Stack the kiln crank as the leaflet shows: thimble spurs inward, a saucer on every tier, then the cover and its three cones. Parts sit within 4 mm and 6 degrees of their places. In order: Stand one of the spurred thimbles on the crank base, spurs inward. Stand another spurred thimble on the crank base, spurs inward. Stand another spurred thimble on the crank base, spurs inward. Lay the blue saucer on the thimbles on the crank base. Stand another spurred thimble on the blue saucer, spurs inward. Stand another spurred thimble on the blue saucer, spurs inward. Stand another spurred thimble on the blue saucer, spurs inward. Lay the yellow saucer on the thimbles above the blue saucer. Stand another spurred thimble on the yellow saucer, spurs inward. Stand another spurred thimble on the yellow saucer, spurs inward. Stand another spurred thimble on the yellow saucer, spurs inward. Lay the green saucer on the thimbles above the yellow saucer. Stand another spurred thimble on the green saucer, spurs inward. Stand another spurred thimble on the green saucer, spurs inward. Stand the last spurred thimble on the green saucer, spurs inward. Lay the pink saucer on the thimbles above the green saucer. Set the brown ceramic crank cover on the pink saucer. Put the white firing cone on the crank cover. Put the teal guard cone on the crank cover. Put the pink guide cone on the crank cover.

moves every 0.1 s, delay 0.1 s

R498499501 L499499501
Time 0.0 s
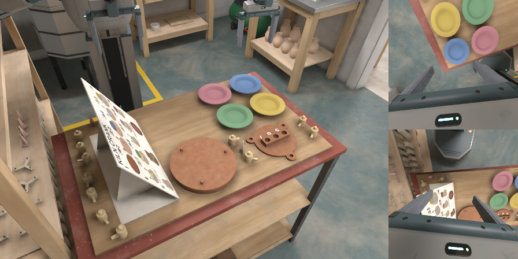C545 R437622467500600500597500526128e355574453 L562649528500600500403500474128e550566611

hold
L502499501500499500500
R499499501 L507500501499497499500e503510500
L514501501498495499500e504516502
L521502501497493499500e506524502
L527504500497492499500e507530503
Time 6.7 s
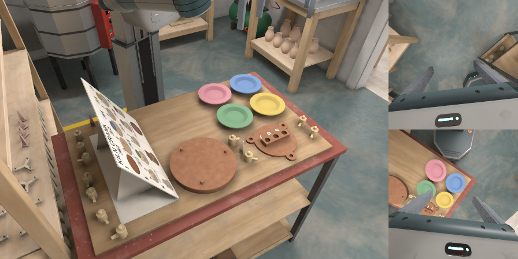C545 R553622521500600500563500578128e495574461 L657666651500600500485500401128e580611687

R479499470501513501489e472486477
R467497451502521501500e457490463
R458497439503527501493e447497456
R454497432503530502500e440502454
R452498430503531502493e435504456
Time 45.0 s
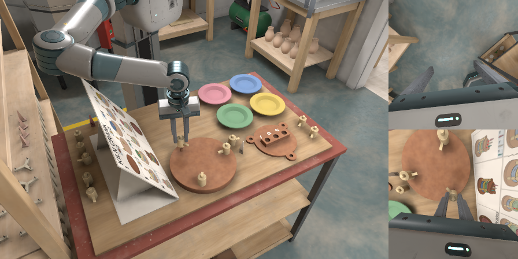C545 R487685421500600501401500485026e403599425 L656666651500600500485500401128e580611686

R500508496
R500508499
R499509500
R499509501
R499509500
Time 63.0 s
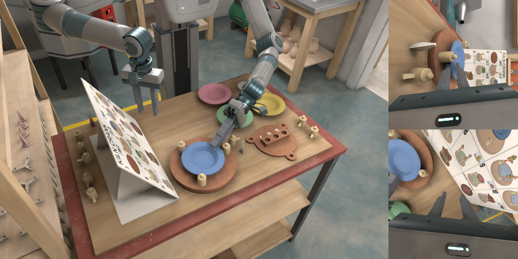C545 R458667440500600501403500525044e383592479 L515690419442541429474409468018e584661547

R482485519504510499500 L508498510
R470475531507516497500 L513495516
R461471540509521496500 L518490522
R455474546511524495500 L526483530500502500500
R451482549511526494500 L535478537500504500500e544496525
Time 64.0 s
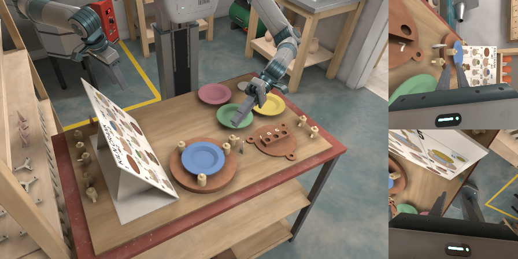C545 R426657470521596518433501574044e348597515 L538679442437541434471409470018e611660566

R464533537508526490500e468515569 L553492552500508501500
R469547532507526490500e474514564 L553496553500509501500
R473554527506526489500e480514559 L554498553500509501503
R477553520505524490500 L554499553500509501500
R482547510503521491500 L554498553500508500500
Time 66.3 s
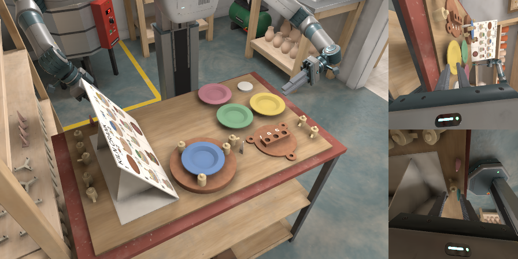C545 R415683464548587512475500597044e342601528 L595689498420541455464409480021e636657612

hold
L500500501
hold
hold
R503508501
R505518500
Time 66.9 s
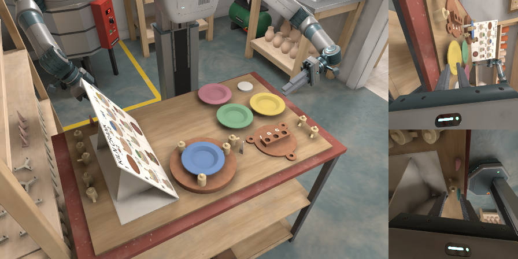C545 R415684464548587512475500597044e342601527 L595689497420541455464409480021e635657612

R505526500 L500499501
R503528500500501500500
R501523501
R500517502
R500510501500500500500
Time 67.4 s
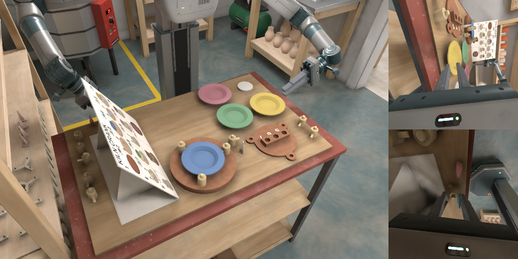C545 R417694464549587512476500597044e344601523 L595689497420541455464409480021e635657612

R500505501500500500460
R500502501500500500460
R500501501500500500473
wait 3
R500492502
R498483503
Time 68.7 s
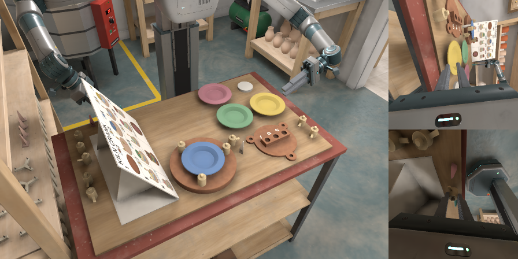C545 R410688468548587512476500597026e339602533 L595689497420541455465409480021e635657612

R497470542500477500500
R514459547500468500500
R522453549501463500500
R526450550501461500500e505500486
R527449550501460500500
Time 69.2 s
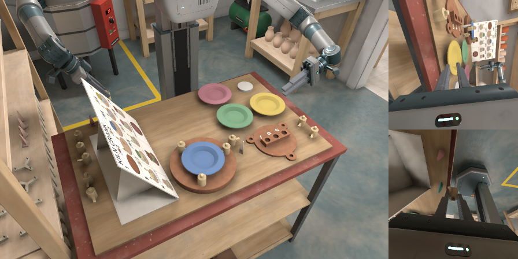C545 R411675485541587527444501583026e338602537 L595689497420541455465409480021e635657612

R528450548501459500500
R529453543501459500500
R535463523501459500500
R541476500501459500500
R547487478501459500500
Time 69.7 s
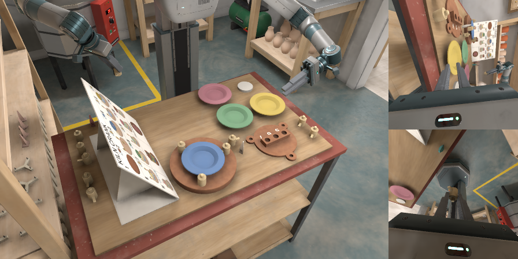C545 R423657500520587545409500541026e345599520 L595689497420541455464409480021e635657611

R551494465501460500500e567481406
R553497459500461500500e576481411
R553498457499461499500
R553499456499461499500
R553499455499460499500
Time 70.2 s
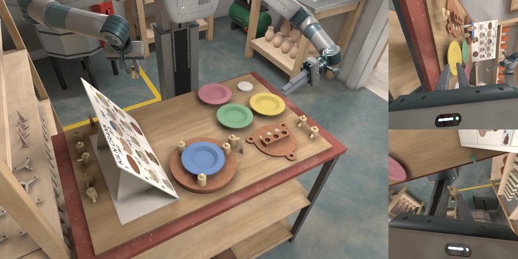C545 R443655485493586550401500486026e374592486 L595689497420541455464409480021e635657612

R554500454499460500500e590489446
R554499453499460500500e592481455
R554499453499460500500e595469464
R554499452499460500500e594462474
R553498451498460500500e595461482
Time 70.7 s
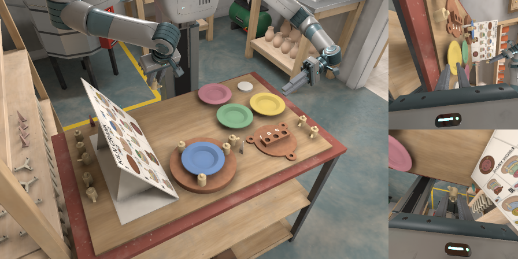C545 R465656466468586540423501436026e411584468 L595689497420541455464409480021e636657612

R553498449498460499500e591472488
R554498449498460499500e585484493
R554499448498460499500e579494497
R552500447499460499500
R547503444499460500500
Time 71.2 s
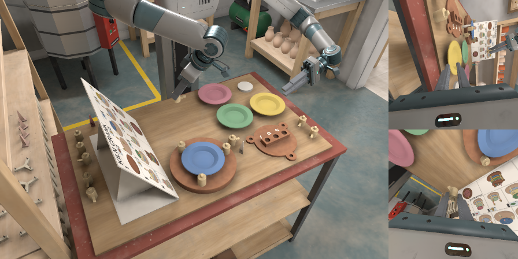C545 R487655446452586517468501405026e444576465 L595689497420541455465409480021e636657612

R536509439499460500500
R524515433498460499500
R514519428498460499500
R509521424498459499500
R508522423498459499500
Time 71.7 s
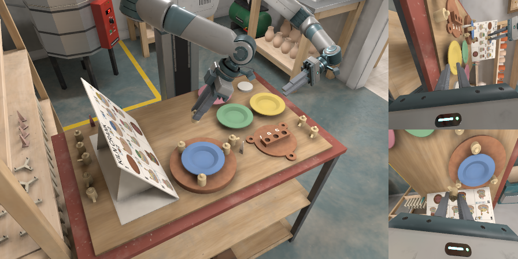C545 R500660421451587490522501402026e459582466 L595689497420540455465409480021e636657612

R507523424498459500500
R508522424498460500500
R508521428498461500500
R505516443498470499500
R502511462498479499500
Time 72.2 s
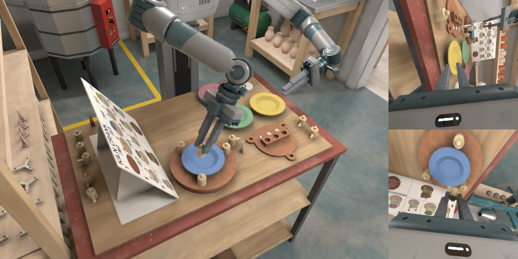C545 R505670392463587466569501428026e464590466 L595689497420540455465409480021e636657612

R500505478499488499500
R498503487499493500500
R498501493499496500500
hold
hold
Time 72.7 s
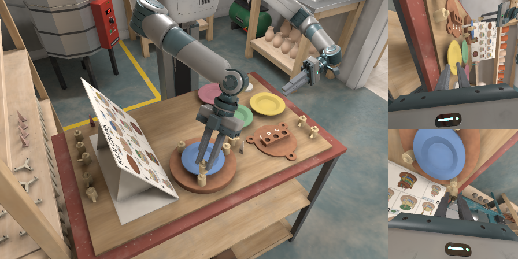C545 R506672383469586460580500440026e463593465 L595689497420540455465409480021e636657612

R498499500
hold
R499499500
hold
hold
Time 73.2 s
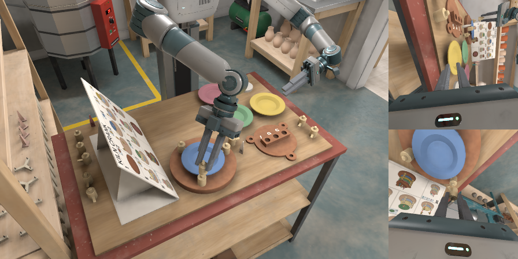C545 R505672383470586459580500440026e463593465 L595689497420540455465409480021e636657612

hold
hold
hold
R498499501
R497499501
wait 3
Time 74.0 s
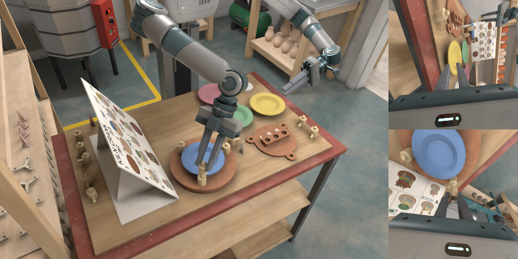C545 R505672383470586459580500440026e463593465 L595689497420540455465409480021e636657612

hold
R496502502501499500500
R494505504
R495508504
R497509504500499499500
R499508503
R499508503
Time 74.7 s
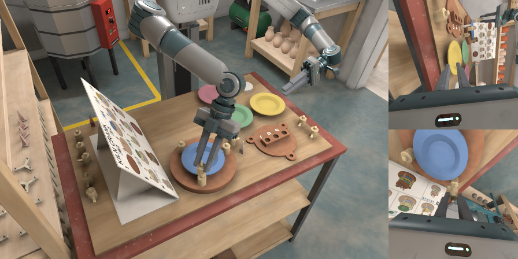C545 R504675383470587460581500441026e461594465 L595689497420540455465409480021e636657612

R499508502
R499509502
R499509501
R499508501
hold
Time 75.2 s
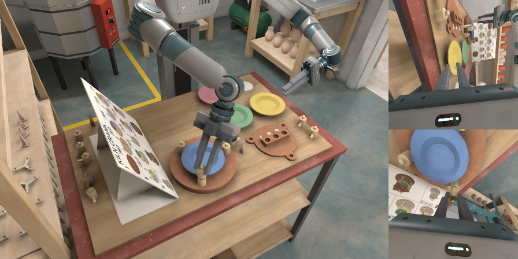C545 R504679384471587460581500441026e461596465 L595689497420540455465409480021e636657612

R499502501
hold
hold
R499500501500500500518
hold
hold
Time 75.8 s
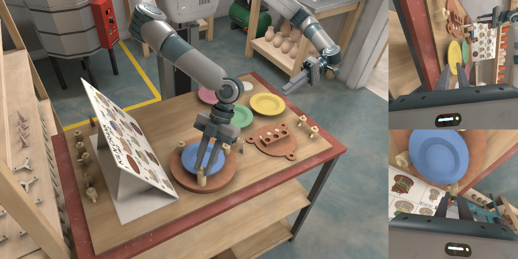C545 R504680384471587459581500441044e462597465 L595689497420540455465409480021e636657612

hold
R498494501
R498485502
R497475508501502499500
R496468520502505498500
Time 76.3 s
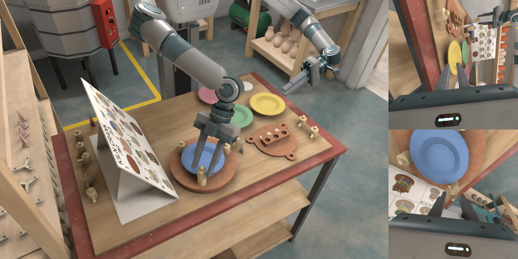C545 R504677384471587460581500441044e461594465 L595689497420540455465409480021e636657612

R494466536503510498500
R492468552504514496500
R492471564505518495500
R491472569506520495500
R491473572507521495500
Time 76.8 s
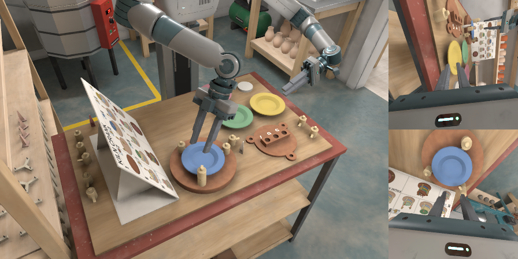C545 R502665403469590469568498427044e450583464 L595689497420540455465409480021e636657612

R491473572506521494500
R490474572506521494500
R489474571506521493500
R481478566505520493500e465485504
R467484557505520493500e455490505
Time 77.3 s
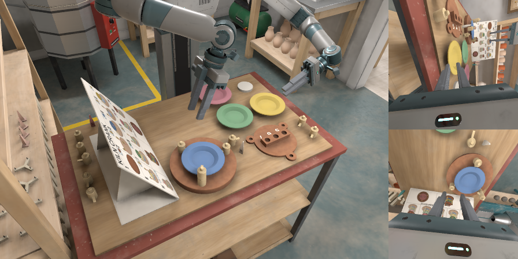C545 R498655431471594484546499411044e437575465 L595689497420540455465409480021e636657612

R453491548505521493500e441494508
R442496541504521493500
R436498536504521492500
R434500535503521492500
R434500534503521492500
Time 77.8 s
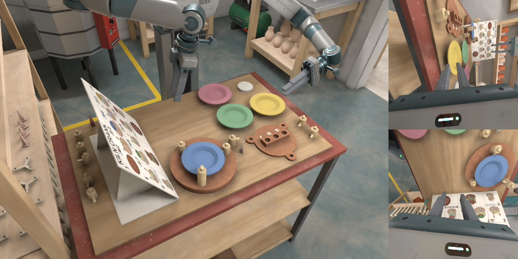C545 R477652447478597495519499402044e409574470 L595689497420540455465409480021e636657612

R434500534502521493500
R434500533502521493500
R434500533501521492500
R435500532501520492500e425520548
R435500532500520492500
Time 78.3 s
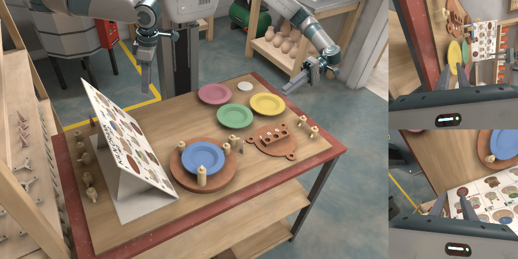C545 R450653460489599501491499400044e377581485 L595689497420540455465409480021e635657612

R436500532499520493500
R436500532499520493500
R436500532499520493500
R435500531498520493500
R437502526498520494500
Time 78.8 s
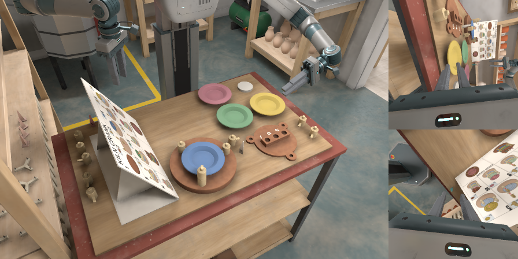C545 R425653472500600500464500407044e350595512 L595689497420540455465409480021e635657612

R441506518497520494500e466541568
R448515501497520494500e477535555
R457526480496520494500
R464534463496520494500
R467539454495520495500
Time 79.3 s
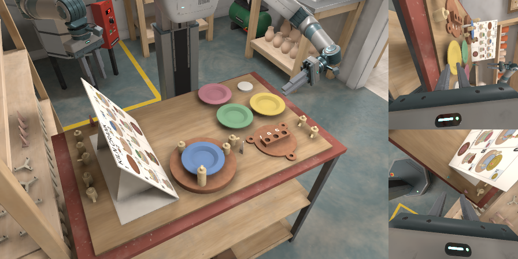C545 R405660470509599495440501420044e340608533 L595689497420541455465409480021e635657612

R468541450494521495500
R469541449493521496500e501502498
R469541448493520496500e502501494
R469540448493520496500
R473535454493517497500
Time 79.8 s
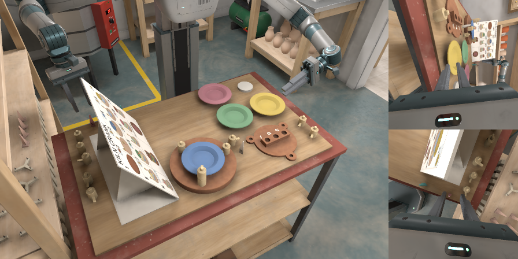C545 R392677449513598485420501440044e340608533 L595689497420541455464409480021e635657612

R480525467494513498500
R488514480
R493507489497504500500
R497503494498502500500
R499501497499502500500
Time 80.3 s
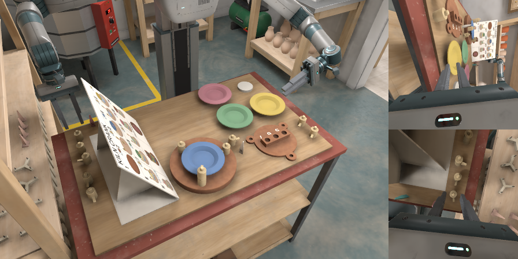C545 R387684440513597478413501450044e341607531 L595689497420541455464409480021e635657612

R500500499
R500499500
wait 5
R502499501
hold
hold
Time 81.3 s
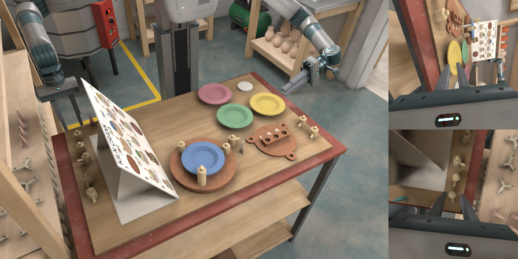C545 R387684439513597478413500451044e341607530 L595689497420541455464409480021e635657612

hold
hold
R502507502499500500500
R502516503
R502523503
R501525503e502492493
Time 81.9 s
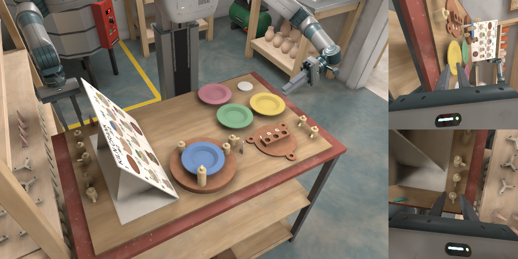C545 R387687440513597478413500451044e341607530 L595689497420541455464409480021e635657612

R501522502e503491491
R500517502e503491491
R501510501
hold
hold
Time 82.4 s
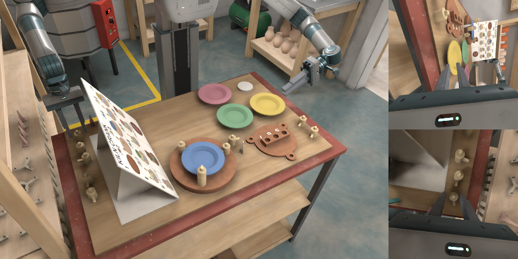C545 R387695440513597477413500451044e342604527 L595689497420541455464409480021e635657612

hold
hold
R500499502500500500460
R500500502500500500460
R500500502500500500460
R500500501500500500490
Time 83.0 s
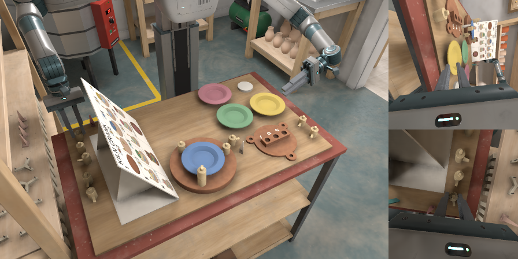C545 R388695440513597477413500451026e342604527 L595689497420541455465409480021e635657612

R500500501500500500490
R500500501500500500490
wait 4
R500490502
R499480504
R497467515
R494458528
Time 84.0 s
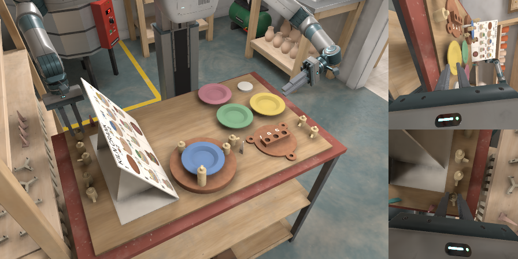C545 R387691441513597477413500451026e341604530 L595689497420541455464409480021e635657612

R490454543e485513548
R487453554e485516557
R486454560e487517561
R487453559e491514555
R495448545501496500500e495509536
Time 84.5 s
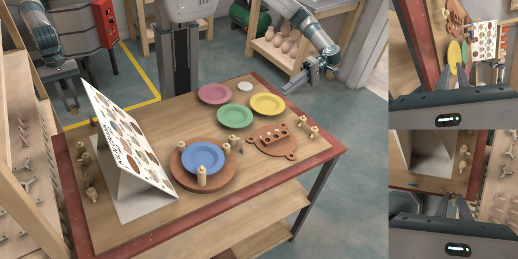C545 R382673461513596476413500451026e335610552 L595689497420541455465409480021e635657612

R505441529501491500500e498501513
R515434512501487500500e501494488
R521430501501484500500e503488471
R525426494500483500500e506485459
R527426492500482500500e508483453
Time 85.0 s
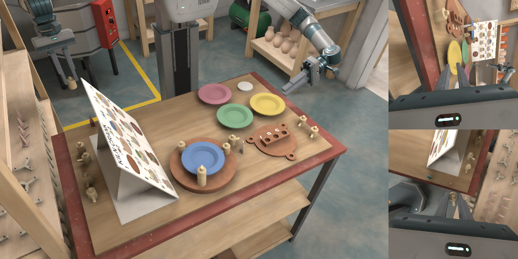C545 R387648466517596479422500438026e335609551 L595689497420541455465409480021e635657611

R532432490500482500500e511481448
R538443487500482500500
R550462481500482500500
R561479477500482500500
R569491473500482500500
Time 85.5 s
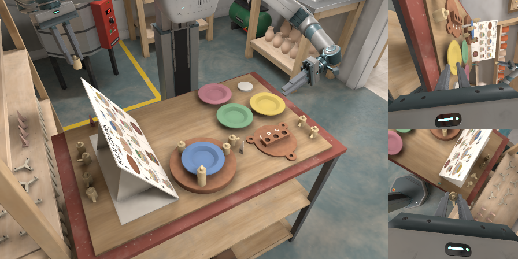C545 R403627460521597484439500420026e341600530 L595689497420541455464409480021e635657611

R572496472500482500500
R573498472500482500500
R573498472499482499500
R573498472499482499500e541479444
R573498472499482499500e545480445
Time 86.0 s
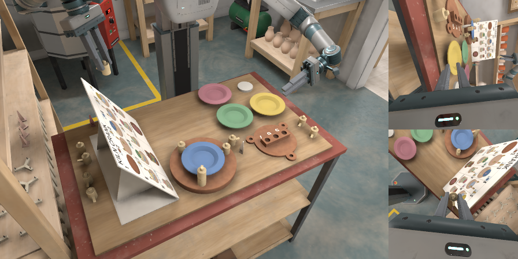C545 R432627448524597490461500408026e354591506 L595689497420541455464409480021e635657612

R573498472499482499500e550480446
R573499472499483499500e554482448
R572499472499483500500e557484451
R572499472499483500500e561486453
R571500473499482500500e564488456
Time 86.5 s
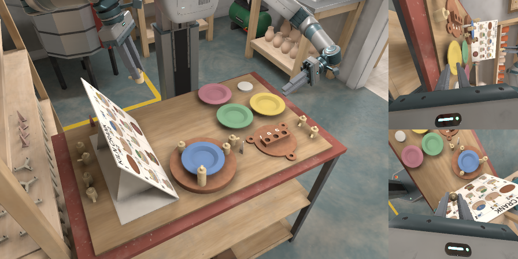C545 R461627436526597497485501401026e376584485 L595689497420541455464409480021e635657612

R570504473499482499500
R562518476499482499500
R553535480499483499500
R544551483499483500500
R539560485499483500500
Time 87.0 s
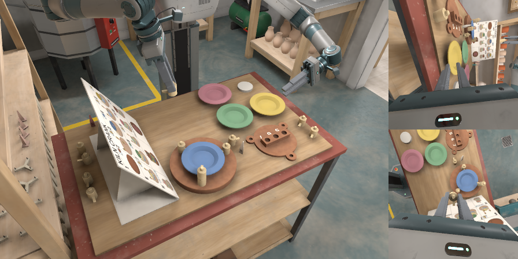C545 R486636427526597503510501400026e398585472 L595689497420541455465409480021e635657612

R540561485499486500500
R544558485499489499500
R551553484e553521484
R556548484e559520485
R559545483499499500500
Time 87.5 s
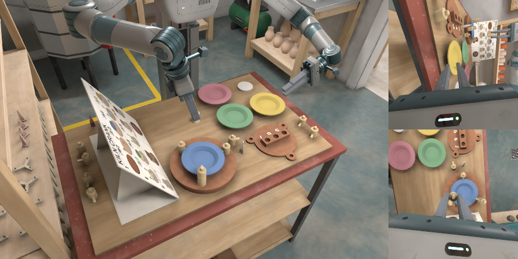C545 R504659421526596507524501403026e417594465 L595690497420541455464409480021e636657612

R557542484
R544534488
R530523491
R516512495
R508506497
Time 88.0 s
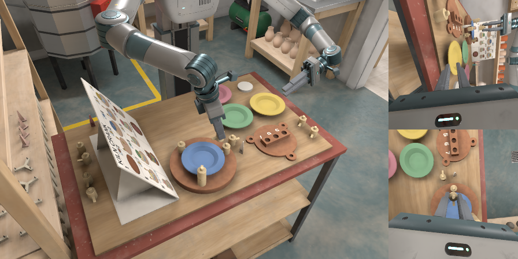C545 R522671416525597507525501403026e436601463 L595689497420540455465409480021e636657612

R504503499
R502502499
hold
hold
hold
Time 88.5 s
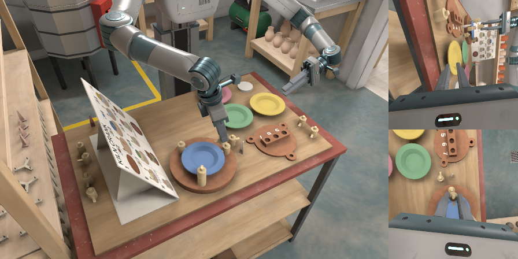C545 R523672415525596507525500403026e438601463 L595689497420540455465409480021e636657612

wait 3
R498499501
hold
hold
R503502504
R508506507
R510509509
R510510508
R506509506
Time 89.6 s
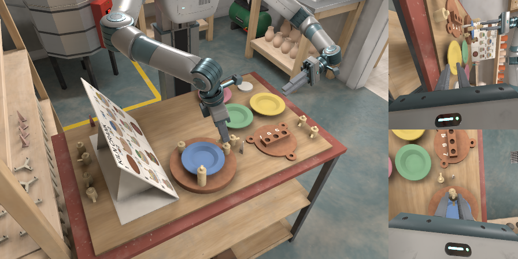C545 R525675417525597507524500403026e439603463 L595689497420540455465409480021e636657612

R503508504
R500508502
R499508501
R498509500
R498508500
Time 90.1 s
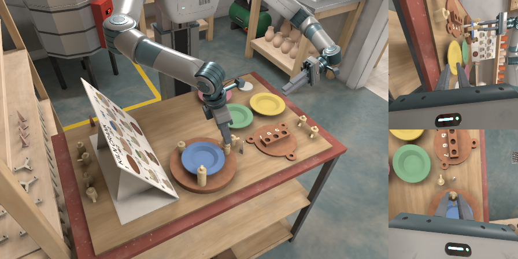C545 R527678418525596507525500403026e440605463 L595689497420540455465409480021e636657612

hold
R499502500
hold
hold
hold
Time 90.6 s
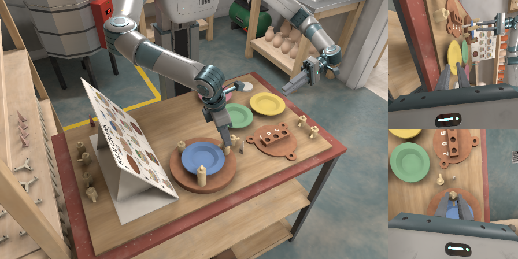C545 R527680417525596507524500403026e441606463 L595689498420540455465409480021e636657612

R499501501500501500518
hold
hold
hold
R499492501
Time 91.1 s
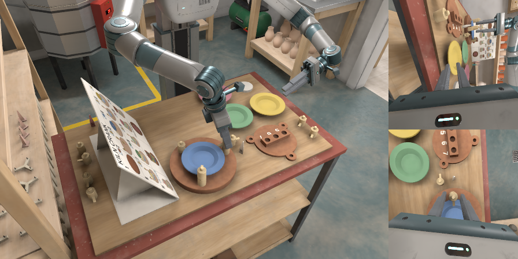C545 R527681417525596507524501403044e440606463 L595689497420540455465409480021e636657612

R499480502
R492466505499497500500
R481453510499494500500
R467445515500491501500
R456440520500488501500
